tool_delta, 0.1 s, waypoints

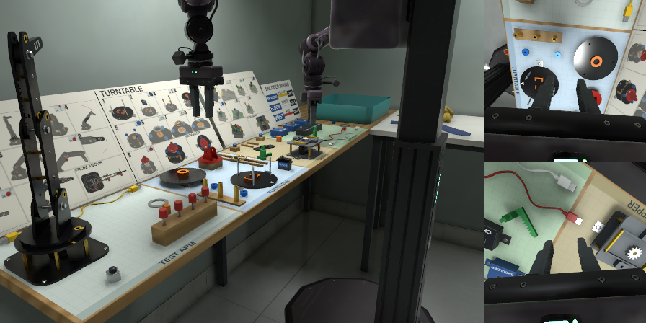R 267 288 1431, 0 100 0, 1 0 -100, 36. L -107 173 981, 1 100 0, -83 1 55, 34. Base. Camera 387, 0 30 95, 100 1 0

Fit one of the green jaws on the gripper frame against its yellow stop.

R535403505501499470500 L500500500499500500500 B500500500
